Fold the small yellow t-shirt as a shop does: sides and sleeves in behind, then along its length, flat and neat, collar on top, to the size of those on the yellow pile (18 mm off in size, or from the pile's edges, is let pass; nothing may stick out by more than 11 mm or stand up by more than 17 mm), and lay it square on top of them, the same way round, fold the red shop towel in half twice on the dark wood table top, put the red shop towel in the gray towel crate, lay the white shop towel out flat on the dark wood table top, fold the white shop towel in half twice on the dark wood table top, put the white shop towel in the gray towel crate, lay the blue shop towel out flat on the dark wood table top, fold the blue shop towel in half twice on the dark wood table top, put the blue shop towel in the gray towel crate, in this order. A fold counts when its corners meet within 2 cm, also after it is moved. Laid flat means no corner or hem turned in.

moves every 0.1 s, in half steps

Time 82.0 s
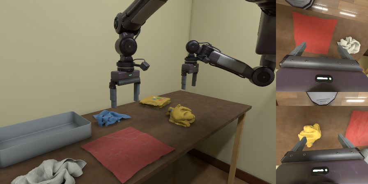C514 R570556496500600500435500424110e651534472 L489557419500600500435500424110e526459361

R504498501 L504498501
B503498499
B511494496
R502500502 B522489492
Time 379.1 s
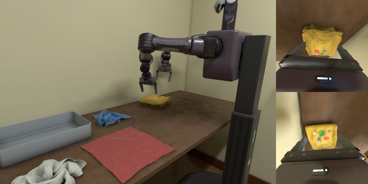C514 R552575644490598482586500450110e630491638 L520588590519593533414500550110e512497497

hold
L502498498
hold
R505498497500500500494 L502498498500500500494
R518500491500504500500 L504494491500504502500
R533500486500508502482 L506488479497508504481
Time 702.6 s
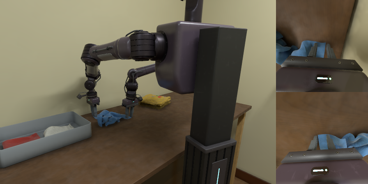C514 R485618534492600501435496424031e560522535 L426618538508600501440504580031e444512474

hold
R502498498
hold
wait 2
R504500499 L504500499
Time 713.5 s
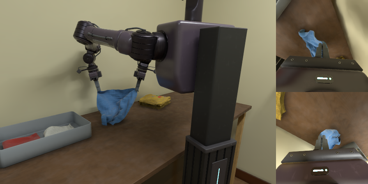C514 R497572544475597497509500400003e587495552 L435572539524597503490500600002e439486466

R524446521499488506500e532460502 L521448496501490496500e503474494
R526446521499490504500e532472502 L523448496501488496500e503472493
R528448524499490504500 L525446497501490496500e503474493
R526446525499488504500 L527444497501490496500e505470493
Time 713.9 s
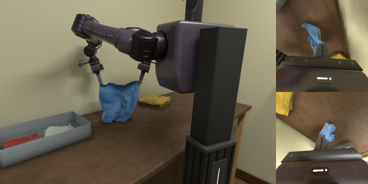C514 R502560549472596495518500402003e596487553 L439561538527596505483499599002e439480462

R528446526499488504500 L527446497501488496500e506472491
R530446526499490504500e530464494 L527446497501488494500e505478493
R530446526499490504500e528460491 L529446495501490494500e507476493
R528446526499488504500e526470493 L531444498501490496500e509472494
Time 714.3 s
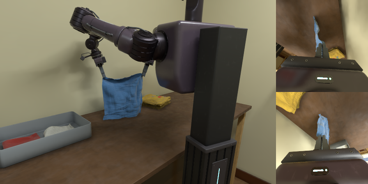C514 R508548555470595492526500403003e603480552 L445549538530595508474500597002e439474458

R530448526499488504500e523476494 L529446497501488496500e507476493
R529448528499488504500e523466488 L531448498501488496500e507476493
R529450528497490504500e519464487 L531450500501490496500e511474494
R530450526497490504500e515466487 L531450500501490496500e511478498
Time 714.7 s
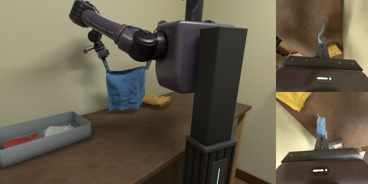C514 R513537561468594488534500406003e609473549 L451538538532594512466500594002e441468454

R532450526499490504500e512462482 L532450502501490496500e509482498
R531450528500490502500e507466483 L534450503501490496500e513478498
R530452526500490502500e501468484 L534454503500490498500e515476499
R524462521500490502500e499468484 L528462501500490498500e510484500
